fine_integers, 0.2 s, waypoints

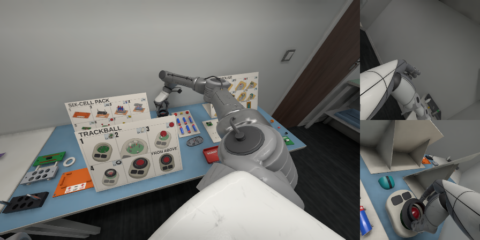R 667 -452 83, 0 0 -100, 10 99 0, 35, tips 13 14 134, 17 83 135, 7 48 68, -11 46 61. L 459 414 513, 90 42 -9, 42 -91 0, 104, tips 9 10 133, 25 -112 135, 6 -113 135, -11 -113 131. Base. Head -46 43. Camera 114 -61 638, 50 -52 -69, -72 -70 0
66715,-45156,8342,-1606,-31374,-9,3537,1263,1431,13398,1694,8330,13525,675,4846,6782,-1104,4638,6054,45851,41385,51269,-20785,-4516,-18977,10370,877,991,13309,2492,-11245,13485,646,-11255,13532,-1139,-11316,13132,0,0,0,-7985,7579

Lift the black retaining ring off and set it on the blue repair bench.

64705,-47614,9894,-3379,-31219,-19,2042,1463,4331,12798,1952,5394,12825,676,4822,6783,-1101,4588,6050,45806,41342,51295,-20782,-4530,-18992,10370,877,986,13311,2492,-11248,13484,646,-11251,13532,-1140,-11316,13132,0,2,0,-7963,7579
